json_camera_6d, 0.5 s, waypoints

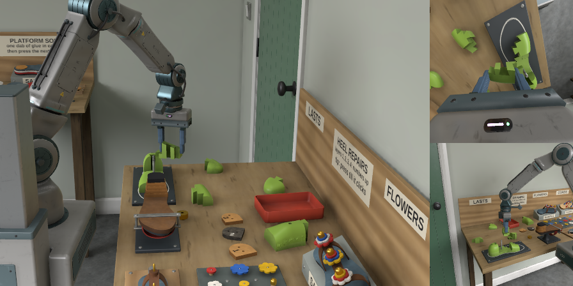R -127 16 1772, -1 95 32, -98 -7 20, 51. Base. Camera 709, 2 -95 -32
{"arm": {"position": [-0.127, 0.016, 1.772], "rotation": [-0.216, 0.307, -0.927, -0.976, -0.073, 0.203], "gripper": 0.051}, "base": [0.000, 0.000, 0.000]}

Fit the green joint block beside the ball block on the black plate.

{"arm": {"position": [-0.150, 0.020, 1.755], "rotation": [-0.878, 0.148, -0.455, -0.478, -0.270, 0.836], "gripper": 0.038}, "base": [0.000, 0.000, 0.000]}
